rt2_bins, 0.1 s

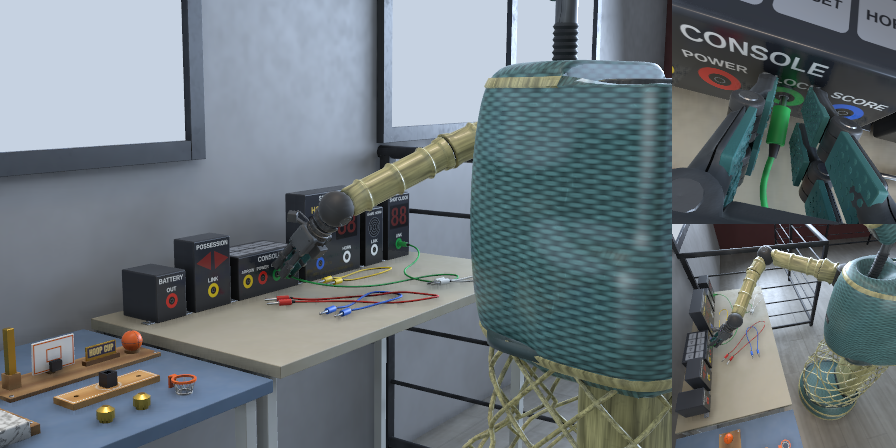R 879 -22 69, 70 13 -70, 18 -98 0, 23. Base. Camera -850 1317 515, 74 -65 -15, -66 -75 0

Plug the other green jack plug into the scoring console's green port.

0 122 127 127 128 128 128 190 128 128 128
